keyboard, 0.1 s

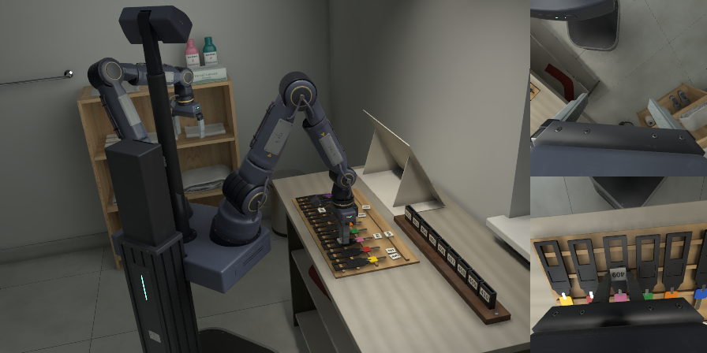R 183 916 1442, 0 100 -1, -20 1 98, 27. L -346 683 1899, 0 100 0, -84 0 54, 110. Base. Camera 955, -3 43 90, 100 8 0

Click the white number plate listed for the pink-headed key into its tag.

R> f1 s1 x27
